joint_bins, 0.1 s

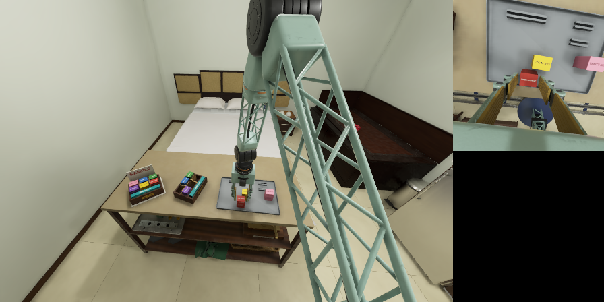R joints -17 45 125 -2 10 21, 620 175 889, 0 -1 -100, -3 -100 1, 62. Torso joints 223. Camera 67 217 1665, 79 7 -62, 8 -100 0

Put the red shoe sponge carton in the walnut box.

128 128 128 133 128 123 89 128
